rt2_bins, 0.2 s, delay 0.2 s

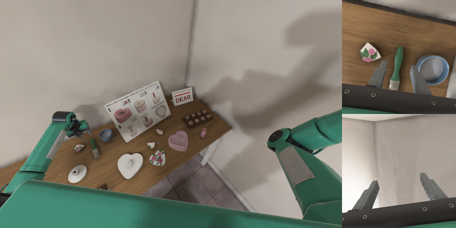R 207 -554 859, -63 -47 62, 60 21 77, 83. L 489 618 106, 14 11 -98, 66 -75 1, 46. Base. Camera 133 11 779, 67 8 -74, 12 -99 0

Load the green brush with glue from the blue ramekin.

0 151 147 132 111 151 122 80 128 128 128 128 128 128 147 128 128 128
